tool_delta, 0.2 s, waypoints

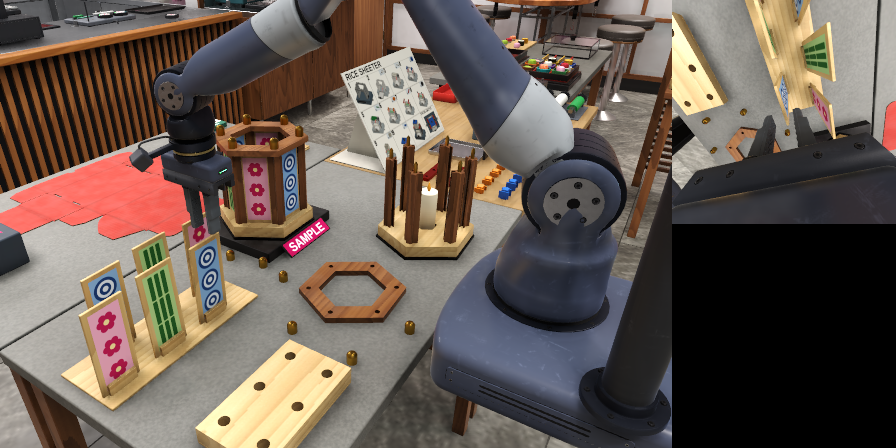R -219 433 770, 0 100 1, -84 0 54, 28. Base. Camera 628, 0 49 87, 100 1 0

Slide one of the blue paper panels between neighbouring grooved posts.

R513505511500500500500 B500500500
